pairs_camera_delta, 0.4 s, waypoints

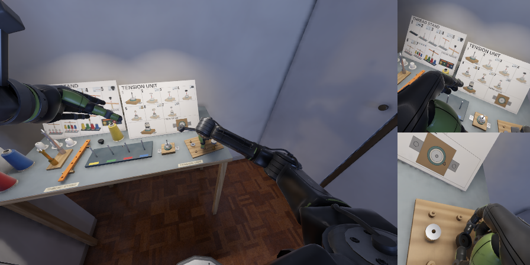R 24 60 714, 1 76 65, 11 -65 75, 13, tips 18 28 106, 18 66 108, 6 45 63, -10 43 56, -22 42 51. L -236 -58 342, 52 18 84, 74 39 -54, 96, tips 15 12 123, 21 -106 124, 4 -106 125, -13 -107 122, -28 -104 102. Camera 522, 0 -77 -63

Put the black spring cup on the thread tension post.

R: position x=-45 y=-70 z=-14 rotation rx=+22.1 ry=-10.4 rz=-8.1 grip=-13 thumb thumb_x=-1 thumb_y=+2 thumb_z=-1 index index_x=+1 index_y=-5 index_z=-2 middle middle_x=+0 middle_y=+0 middle_z=+0 ring ring_x=+0 ring_y=+0 ring_z=+0 little little_x=+0 little_y=+0 little_z=+0 | L: position x=+0 y=+0 z=+0 rotation rx=+0.1 ry=+0.0 rz=+0.0
